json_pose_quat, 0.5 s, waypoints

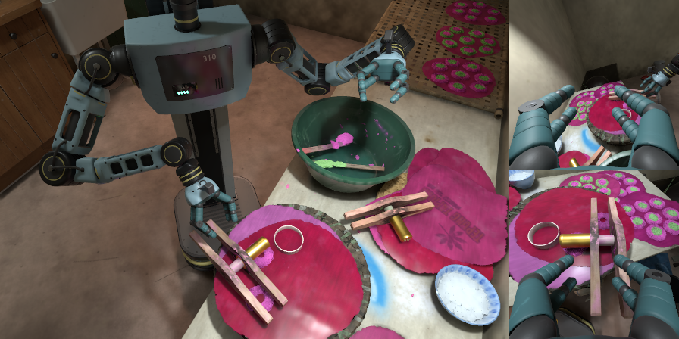R 451 -33 169, 66 29 -69, 43 -90 3, 54, tips 19 -35 131, 19 35 131, -19 35 131, -19 -35 131. L 359 399 433, 74 -67 -7, -66 -69 -30, 53, tips 19 35 131, 19 -34 131, -19 -34 131, -19 35 131. Camera 879 -62 917, -60 18 -78, 29 96 -1
{"right": {"position": [0.451, -0.033, 0.169], "rotation": [0.072, -0.896, -0.210, -0.385], "gripper": 0.054, "thumb": [0.019, -0.035, 0.131], "index": [0.019, 0.035, 0.131], "middle": [-0.019, 0.035, 0.131], "ring": [-0.019, -0.035, 0.131]}, "left": {"position": [0.359, 0.399, 0.433], "rotation": [0.149, 0.635, -0.364, 0.665], "gripper": 0.053, "thumb": [0.019, 0.035, 0.131], "index": [0.019, -0.034, 0.131], "middle": [-0.019, -0.034, 0.131], "ring": [-0.019, 0.035, 0.131]}}

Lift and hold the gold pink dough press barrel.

{"right": {"position": [0.472, -0.024, 0.146], "gripper": 0.037, "thumb": [0.019, -0.026, 0.131], "index": [0.019, 0.026, 0.131], "middle": [-0.019, 0.026, 0.131], "ring": [-0.019, -0.026, 0.131]}, "left": {"rotation": [0.148, 0.634, -0.364, 0.666], "index": [0.019, -0.035, 0.131], "middle": [-0.019, -0.035, 0.131]}}
